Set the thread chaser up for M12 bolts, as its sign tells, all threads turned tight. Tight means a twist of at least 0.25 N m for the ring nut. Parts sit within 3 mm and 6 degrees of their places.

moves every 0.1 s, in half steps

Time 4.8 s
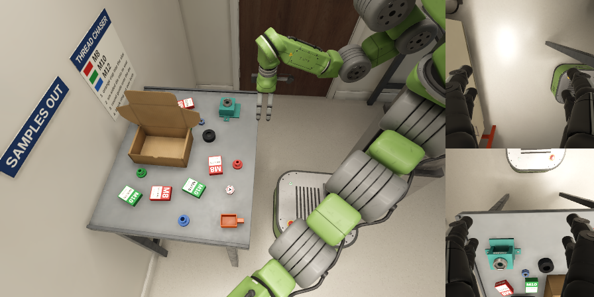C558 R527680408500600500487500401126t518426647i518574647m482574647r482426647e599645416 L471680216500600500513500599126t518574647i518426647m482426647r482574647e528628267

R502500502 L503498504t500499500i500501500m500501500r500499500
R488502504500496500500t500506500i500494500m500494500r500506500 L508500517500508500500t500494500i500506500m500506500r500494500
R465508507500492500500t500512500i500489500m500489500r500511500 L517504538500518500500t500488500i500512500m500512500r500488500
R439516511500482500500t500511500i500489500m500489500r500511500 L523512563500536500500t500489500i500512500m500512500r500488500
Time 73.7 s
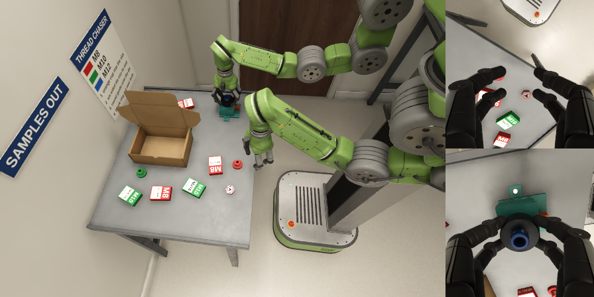C558 R491697429500600500593500463036t519474646i518526646m482527646r482474646e566648420 L515680349500600500538500408038t518527646i518473646m482472647r482528647e582644320

R502498500500612500500i500478493m500478493
R502498500500612500500
R502498500500612500500
R500498500500612500500
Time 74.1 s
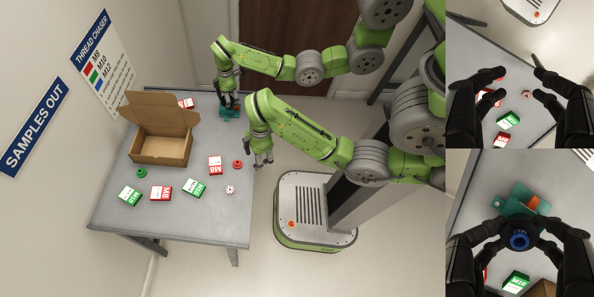C558 R491697429500600500545500411036t519474646i518526646m482527646r482474646e565652420 L515680349500600500538500408038t518527646i518473646m482472647r482528647e582644320

R500498500500614500500
R500498500500612500500
R500498500500612500500
R500498500500608500500
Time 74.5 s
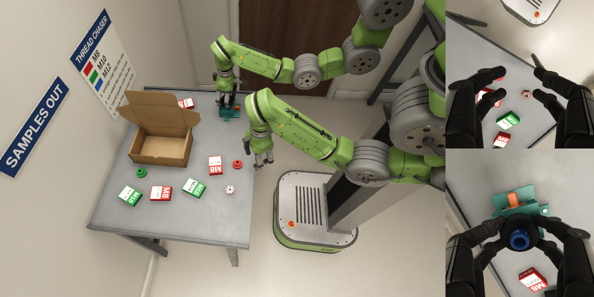C558 R491697429500600500453500412036t519474646i518526646m482526646r482474646e564656420 L515680349500600500538500408038t518527646i518473646m482472647r482528647e582644320

R502498500500594500500
R502498502500578500500
R500498502500560500500t500515495i500478492m500477492e498496500 Le500502500
R500498500500546500500
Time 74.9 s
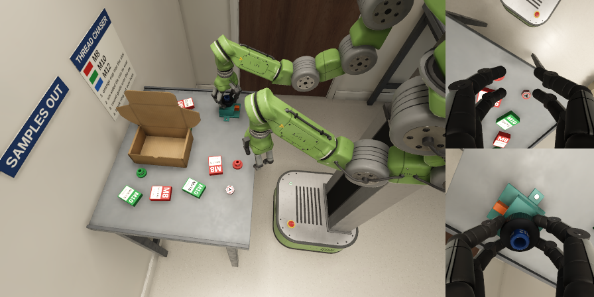C558 R491697429500600500412500452036t518474646i518526646m482526646r482474646e564658420 L515680349500600500538500408038t518527646i518473646m482472647r482528647e582644320

R502498500500528500500
hold
R502496502500506500500
Ri500477492m500476492r500523492
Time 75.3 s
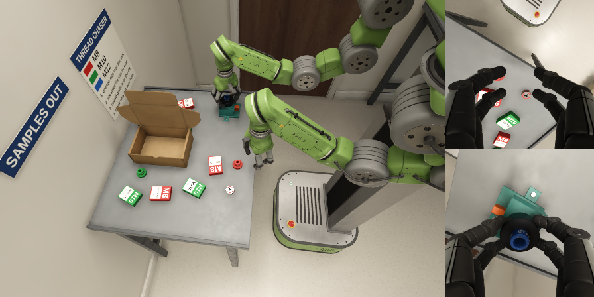C558 R491697429500600500408500461035t519474646i518525646m482526646r482474646e564658420 L515680349500600500538500408038t518527646i518473646m482472647r482528647e582644320

Rt500512497i500483495m500482495r500517495
Rt500504499i500494499m500494499r500506499
R502494502t500499500i500501500m500501500r500499500
R502486500t500499500i500501500m500501500r500499500
R502476500t500498500i500501500m500501500r500498500
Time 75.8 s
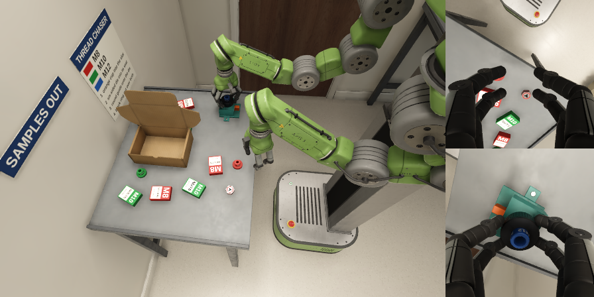C558 R491696429500600500407500463041t519472646i518528647m482528646r482472646e564657420 L515680349500600500538500408038t518527646i518473646m482472647r482528647e582644320

R502460500t500498500i500501500m500502500r500498500
R506450497t500495500i500505500m500506500r500494500
R524454484t499492500i500509500m500509500r500491500
R544466470t499493500
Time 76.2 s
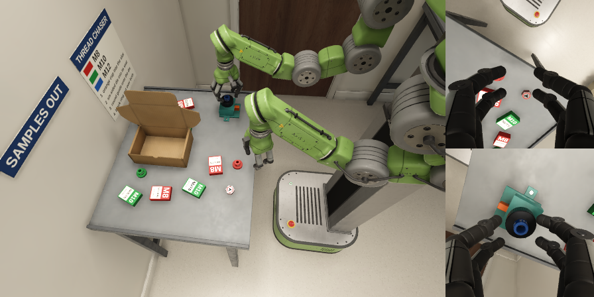C558 R492687428500600500407500464050t519467646i518533647m482533646r482467646e564652420 L515680349500600500538500408038t518527646i518473646m482472647r482528647e582644320

R563476457
R574478449t500498500
R579480446
R577484447
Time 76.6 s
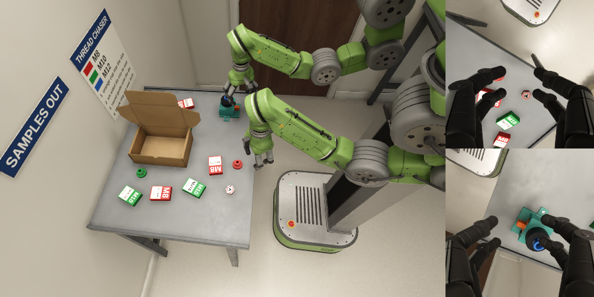C558 R507682418499600500407499464059t518463646i518537647m482537646r482463646e579648416 L515680349500600500538500408038t518527646i518473646m482472647r482528647e582644320

R574490449
R566494454
R553498462
R540502472
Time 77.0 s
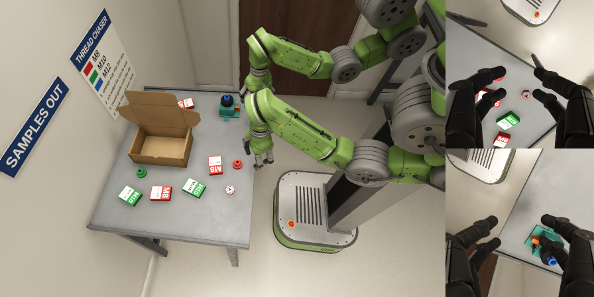C558 R521680409499600500407499464059t518462646i518538647m482537646r482463646e592646415 L515680349500600500538500408038t518527646i518473646m482472647r482528647e582644320

R524502484
hold
hold
hold
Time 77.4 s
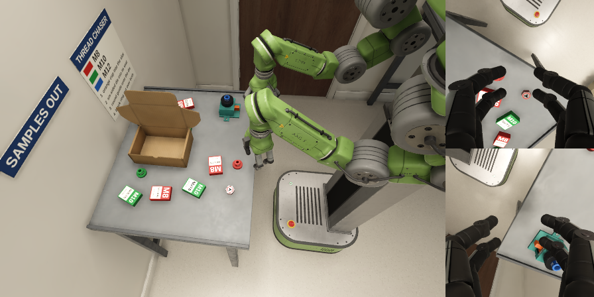C558 R524680407500600500407500464059t518462646i518538647m482537646r482463646e595646415 L515680349500600500538500408038t518527646i518473646m482472647r482528647e582644320

hold
hold
hold
hold
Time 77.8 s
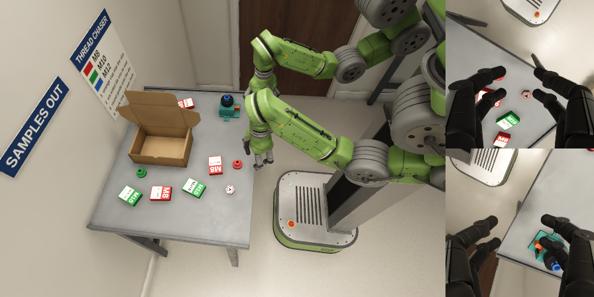C558 R524680407500600500407500464059t518462646i518538647m482537646r482463646e595646415 L515680349500600500538500408038t518527646i518473646m482472647r482528647e582644320

hold
hold
hold
hold
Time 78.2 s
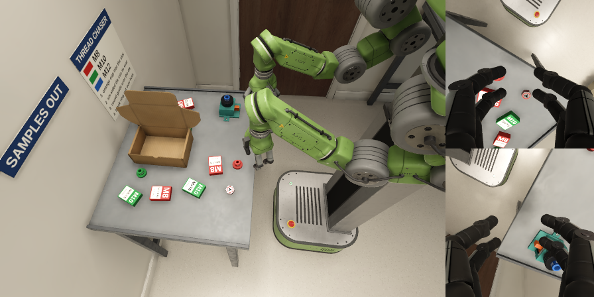C558 R523680407500600500407500464059t518462646i518538647m482537646r482463646e595646415 L515680349500600500538500408038t518527646i518473646m482472647r482528647e582644320

done
